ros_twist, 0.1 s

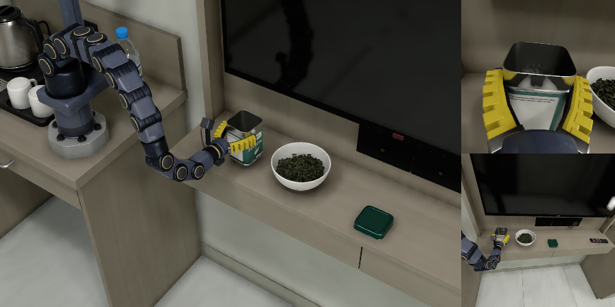R 439 162 106, 10 99 0, 99 -10 -1, 64. Camera 1220 -882 1226, -45 58 -67, 81 58 -4

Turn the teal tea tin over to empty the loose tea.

twist: {linear: {x: -0.004, y: -0.004, z: -0.048}, angular: {x: 0.00, y: 0.02, z: 0.05}}
gripper: {position: 0.054}
